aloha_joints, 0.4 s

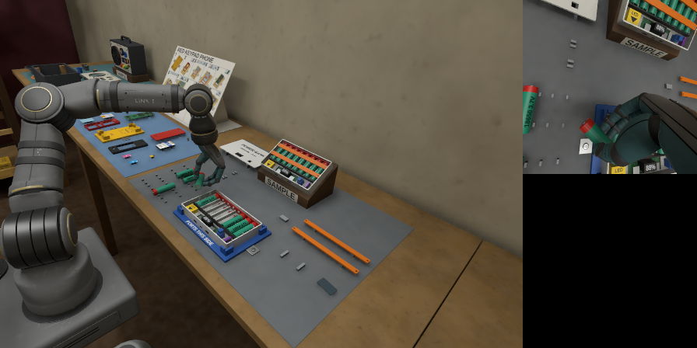R joints 110 -47 81 102 43 82 6, 425 12 66, -41 29 -86, 64 -58 -50, 13, tips 12 25 105, 19 51 105, 5 51 106. Torso joints 416. Base. Camera 51 -585 508, 60 61 -52, 73 -68 6
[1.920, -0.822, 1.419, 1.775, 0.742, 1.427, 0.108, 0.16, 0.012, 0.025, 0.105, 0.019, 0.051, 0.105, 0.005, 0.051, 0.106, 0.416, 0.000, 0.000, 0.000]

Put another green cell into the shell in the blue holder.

[1.922, -0.907, 1.337, 1.828, 0.745, 1.428, 0.348, 0.00, 0.012, 0.035, 0.102, 0.019, 0.048, 0.103, 0.005, 0.045, 0.103, 0.416, 0.000, 0.000, 0.000]
